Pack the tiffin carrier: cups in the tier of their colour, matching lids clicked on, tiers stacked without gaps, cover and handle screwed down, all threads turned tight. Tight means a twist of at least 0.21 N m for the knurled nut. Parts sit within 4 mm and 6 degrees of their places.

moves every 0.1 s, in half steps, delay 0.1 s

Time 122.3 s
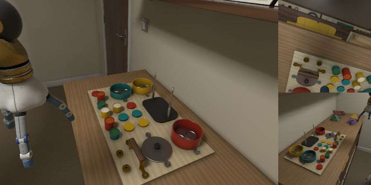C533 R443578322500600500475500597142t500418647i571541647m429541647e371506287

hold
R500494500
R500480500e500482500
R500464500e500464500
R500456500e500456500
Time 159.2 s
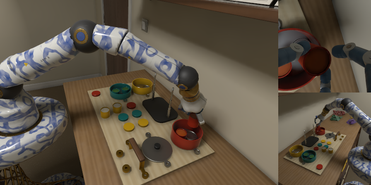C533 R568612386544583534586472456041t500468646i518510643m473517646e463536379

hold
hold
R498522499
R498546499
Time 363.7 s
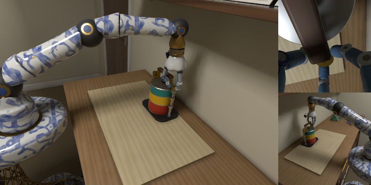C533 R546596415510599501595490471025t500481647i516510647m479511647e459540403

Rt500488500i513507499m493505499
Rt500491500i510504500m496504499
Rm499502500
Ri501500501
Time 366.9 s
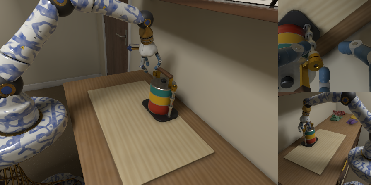C533 R521592454518596521564472572046t500469646i527516647m473515647e434516411

R509504489
hold
hold
R503498495
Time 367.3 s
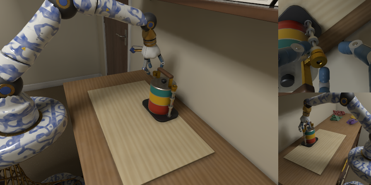C533 R523593452518596522563471572046t500469646i527516647m473515647e437518410

R518500481
R531502471501502498500
R542502486
R540500510
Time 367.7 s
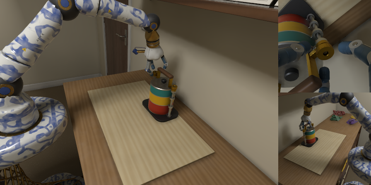C533 R528593448519596522564470571046t500469646i527516647m473515647e439519409

R513500525
R485500529
R481498538502500499500t500502500
R491500550
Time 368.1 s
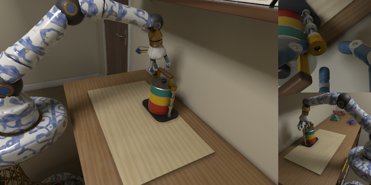C533 R530593452519596522564471571049t500464647i527516647m473515647e443523410

R478502539t500508499e481496520
R458502520t500514498
R468498480
R490496455t500501500
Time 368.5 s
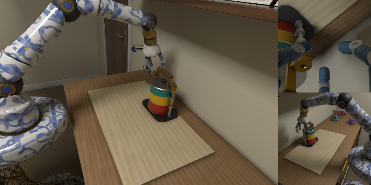C533 R523593458519595523564470571045t500471646i527516647m473515647e438521414

R501500466t500498500
hold
R500498500t500498500
hold
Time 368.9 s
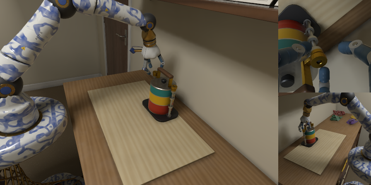C533 R523593452519595523564470571046t500470646i527516647m473515647e436518411

R501500498498496501500t500502500i498498500m503499500
R507504496485472504500t500505500i496497500m504498500
R517508493471448508500m504498500
R522514490468438513500t500506498i492495497m508495497
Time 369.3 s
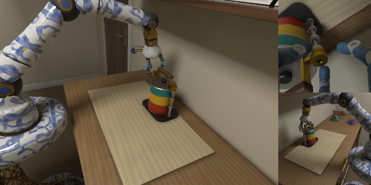C533 R524594451515597518553477582040t500472646i524514647m475514647e439520411

R518512491473440514500t500501500i499499500m501499500
R511508493484462511500t500506498i492496497m508496497
Rt500498501i502502501m498502501
Rt500498501m498502501
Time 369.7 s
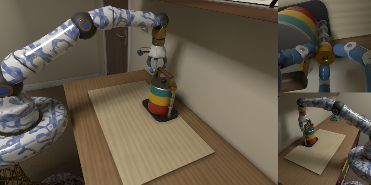C533 R527596450503600504523495597028t500477645i519511645m481511645e451535413

Ri504502502
Rt500501501i500499501m500500501
R499498502499498498500t500508500i494496500m506496500
R497498503t500512500i490494500m510494500
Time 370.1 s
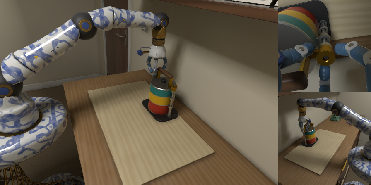C533 R527596450503600504523495597034t500475647i522512647m479513646e452536413

Rt500509500i492496500m508495500
R500500500500504500500t500504497i494497496m507496496
R500500500500516500500t500512493i485491490m517490489
R500502500500528500500t500520488i475486482m526485481
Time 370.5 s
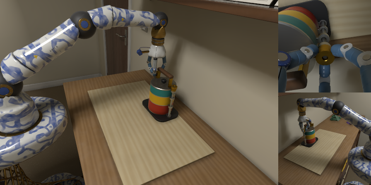C533 R527596450504600504525495597023t500481647i517509647m483510647e451535414

R498498501500536500500t500515492i481490488m519489488
R498498501500538500500i480491488
R499498502500536500500t500517491i477491486m519485487
R499498502500536500500t500519489i474490484m521482484
